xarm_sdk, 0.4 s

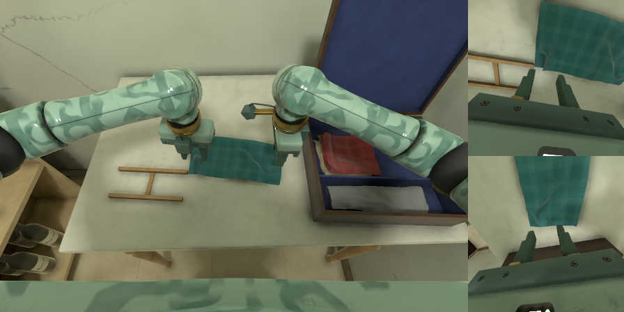R 438 -112 86, -1 0 -100, 100 -1 -1, 40. L 436 100 85, 2 0 -100, -12 -99 0, 40. Base. Head 0 58. Camera 133 0 566, 53 0 -85, 0 -100 0
right.set_servo_cartesian([438.3, -112.5, 86.2, -179.7, 0.1, 89.6])
right.set_gripper_position(306)
left.set_servo_cartesian([436.2, 100.4, 84.8, -180.0, -1.0, -6.9])
left.set_gripper_position(310)
base.move(0.0, 0.0, 0.0)
head.move(0.0, 58.0)

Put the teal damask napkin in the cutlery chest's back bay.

right.set_servo_cartesian([460.6, -105.5, 84.0, -180.0, 0.2, 103.7])
left.set_servo_cartesian([432.9, 91.1, 82.2, -179.8, -2.5, -7.0])
